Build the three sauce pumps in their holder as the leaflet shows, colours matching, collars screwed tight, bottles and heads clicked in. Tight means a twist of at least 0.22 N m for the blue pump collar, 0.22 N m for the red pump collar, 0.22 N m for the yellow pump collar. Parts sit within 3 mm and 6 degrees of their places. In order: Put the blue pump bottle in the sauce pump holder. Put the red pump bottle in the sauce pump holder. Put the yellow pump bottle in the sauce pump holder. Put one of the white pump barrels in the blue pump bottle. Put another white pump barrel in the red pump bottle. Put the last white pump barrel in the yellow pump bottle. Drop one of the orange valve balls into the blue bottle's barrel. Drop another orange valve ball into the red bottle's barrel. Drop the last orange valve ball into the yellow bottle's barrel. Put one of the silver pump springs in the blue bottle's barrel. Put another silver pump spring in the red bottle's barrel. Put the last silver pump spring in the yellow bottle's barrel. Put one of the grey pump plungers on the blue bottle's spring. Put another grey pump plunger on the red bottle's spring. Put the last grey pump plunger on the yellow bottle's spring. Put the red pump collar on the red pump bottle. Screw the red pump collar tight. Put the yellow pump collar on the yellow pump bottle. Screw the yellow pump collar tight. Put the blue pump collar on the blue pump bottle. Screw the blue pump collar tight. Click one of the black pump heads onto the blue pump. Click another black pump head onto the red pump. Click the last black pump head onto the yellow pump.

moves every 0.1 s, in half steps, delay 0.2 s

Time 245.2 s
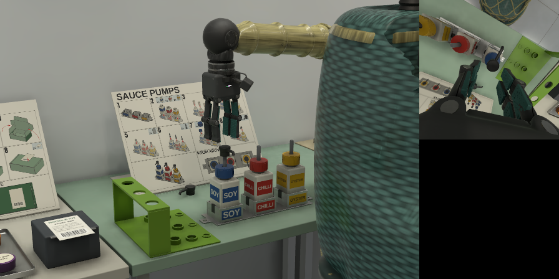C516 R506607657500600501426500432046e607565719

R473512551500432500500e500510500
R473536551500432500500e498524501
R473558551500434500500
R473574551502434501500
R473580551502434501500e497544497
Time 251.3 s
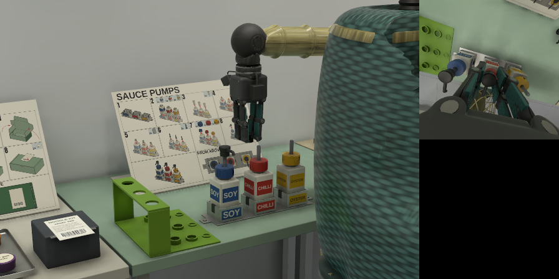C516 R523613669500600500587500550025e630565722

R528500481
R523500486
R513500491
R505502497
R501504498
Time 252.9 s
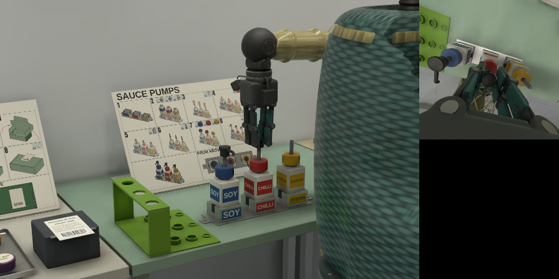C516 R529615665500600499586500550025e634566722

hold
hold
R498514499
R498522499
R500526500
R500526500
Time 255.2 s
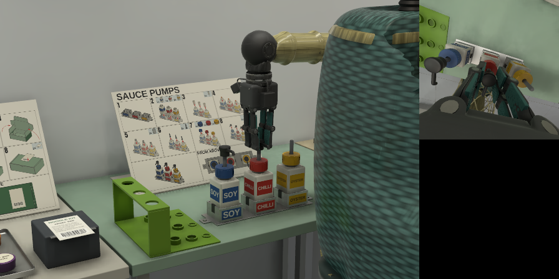C516 R529616665500600499586500550024e635567722

R500496500
R501482504
R503466511500498500500
R511458534500496500500
R518458559500496500500e544484498
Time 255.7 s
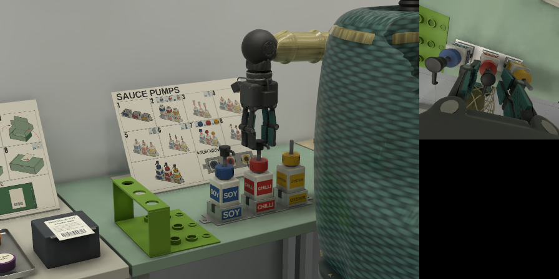C516 R529615666500600499586500550046e635566722

R526480578500494500500e553502496
R527510587500494500500
R527536589500494500500
R525552586502494501500
R526562584502494499500e548534493
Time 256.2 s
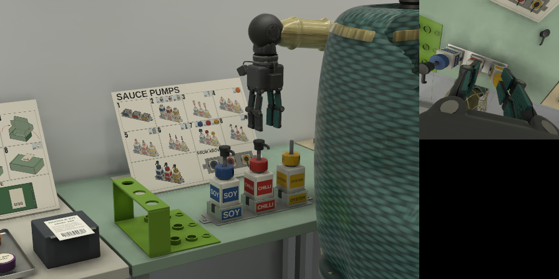C516 R535609682500600499584501554046e647564721

R524562582502494499500e541534493
R524564582502494501500e540530491
R524562582502494501500e536528491
R524560582502494501500
R525566580502494501500
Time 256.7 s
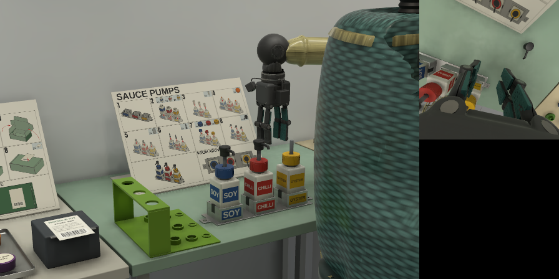C516 R542625706500600499581500559046e660573719

R523560579502494501500
R524558576502494501500
R521550566502494501500e516520494
R516540552e507520496
R510530538502498501500
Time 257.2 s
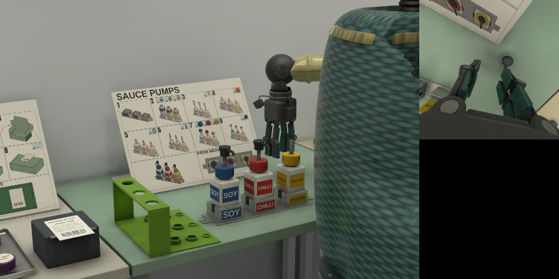C516 R549642728500600500577500564046e668578717

R507520527502498501500
R504510514
R501504504
hold
hold
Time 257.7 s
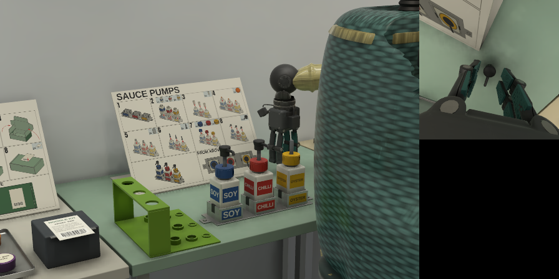C516 R552649738500600500575500566046e669581716

hold
hold
hold
R498498499
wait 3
R496514499
R494530500
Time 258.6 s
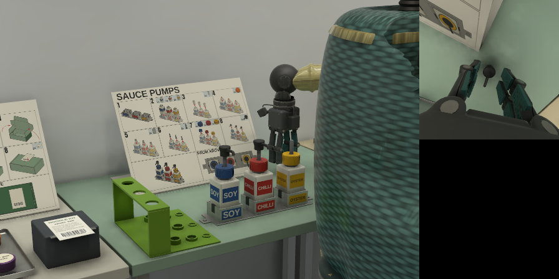C516 R552649738500600500575500566046e669581716

R496534501
R498528501500498500500
R500516500
R500506500
hold
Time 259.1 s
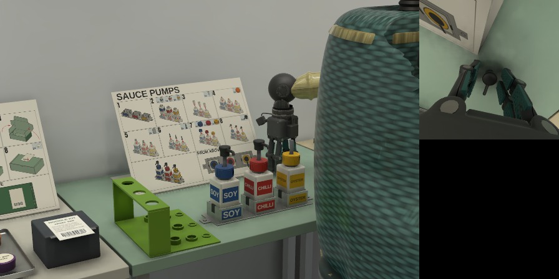C516 R551656738500600500575500566046e668583716

hold
R498498499500500500460
R499498498500500500460
R499500498500500500460
R500500500500500500473
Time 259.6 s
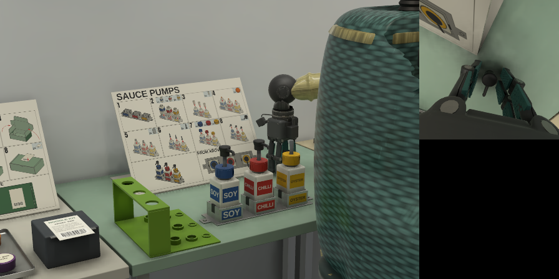C516 R551657738500600500575500566034e668584716

hold
hold
hold
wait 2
R498482491e504498499
R497462482500502500500e506490500
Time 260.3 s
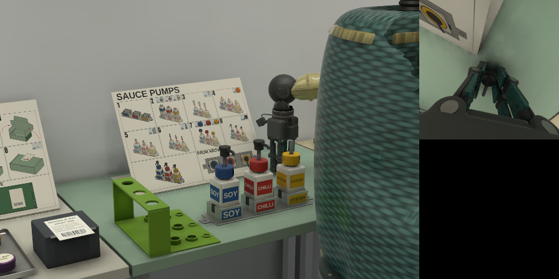C516 R551657738499600500575500566025e668584716

R496442462500506500500e504480501
R492430440500506500500e504478501
R490426426500508500500
R491426421499508498500
R492428419499508498500
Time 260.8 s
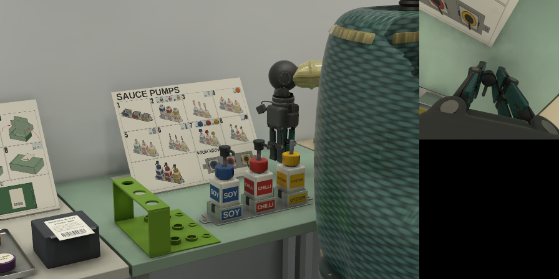C516 R550643728499600501577500564025e669580716

R490426418498508499500e493478504
R490426418498508499500
R490428418498508499500
R489430416498510499500
R489438416498510499500
